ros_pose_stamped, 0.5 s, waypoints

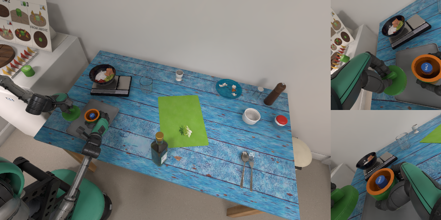R 475 -118 90, 31 86 -41, 94 -33 2, 64, tips 14 5 124, 21 82 125, 4 84 126, -13 85 122, -28 88 110. L 429 -33 166, 1 -2 -100, -84 -54 0, 6, tips 15 -34 124, 22 -55 125, 3 -54 124, -10 -43 56, -22 -42 51. Base. Camera 195 -650 923, 50 22 -84, 45 -89 3
right_pose: {position: {x: 0.4750, y: -0.1181, z: 0.0905}, orientation: {x: -0.680, y: -0.491, z: -0.449, w: 0.307}}
right_gripper: {position: 0.0635}
right_thumb: {thumb_x: 0.0139, thumb_y: 0.0046, thumb_z: 0.1243}
right_index: {index_x: 0.0206, index_y: 0.0823, index_z: 0.1254}
right_middle: {middle_x: 0.0040, middle_y: 0.0839, middle_z: 0.1257}
right_ring: {ring_x: -0.0128, ring_y: 0.0850, ring_z: 0.1215}
right_little: {little_x: -0.0276, little_y: 0.0881, little_z: 0.1096}
left_pose: {position: {x: 0.4291, y: -0.0326, z: 0.1659}, orientation: {x: 0.877, y: -0.480, z: 0.008, w: 0.005}}
left_gripper: {position: 0.0057}
left_thumb: {thumb_x: 0.0149, thumb_y: -0.0339, thumb_z: 0.1244}
left_index: {index_x: 0.0225, index_y: -0.0547, index_z: 0.1255}
left_middle: {middle_x: 0.0035, middle_y: -0.0543, middle_z: 0.1242}
left_ring: {ring_x: -0.0100, ring_y: -0.0430, ring_z: 0.0556}
left_little: {little_x: -0.0221, little_y: -0.0416, little_z: 0.0507}
base: {forward: 0.0000, left: 0.0000, turn_left: 0.000}

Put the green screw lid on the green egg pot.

right_pose: {position: {x: 0.4641, y: -0.0030, z: 0.0915}, orientation: {x: -0.660, y: -0.515, z: -0.440, w: 0.326}}
right_gripper: {position: 0.0488}
right_thumb: {thumb_x: 0.0150, thumb_y: 0.0423, thumb_z: 0.1184}
right_index: {index_x: 0.0197, index_y: 0.0593, index_z: 0.1215}
right_middle: {middle_x: 0.0044, middle_y: 0.0706, middle_z: 0.1235}
right_ring: {ring_x: -0.0126, ring_y: 0.0796, ring_z: 0.1211}
right_little: {little_x: -0.0277, little_y: 0.0892, little_z: 0.1095}
left_pose: {position: {x: 0.4496, y: -0.0068, z: 0.1837}, orientation: {x: 1.000, y: -0.008, z: 0.002, w: -0.001}}
left_gripper: {position: 0.0000}
left_thumb: {thumb_x: 0.0184, thumb_y: -0.0703, thumb_z: 0.1064}
left_index: {index_x: 0.0193, index_y: -0.0347, index_z: 0.1156}
left_middle: {middle_x: 0.0053, middle_y: -0.0423, middle_z: 0.1180}
left_ring: {ring_x: -0.0102, ring_y: -0.0428, ring_z: 0.0554}
left_little: {little_x: -0.0218, little_y: -0.0416, little_z: 0.0506}
base: {forward: 0.0000, left: 0.0001, turn_left: 0.000}
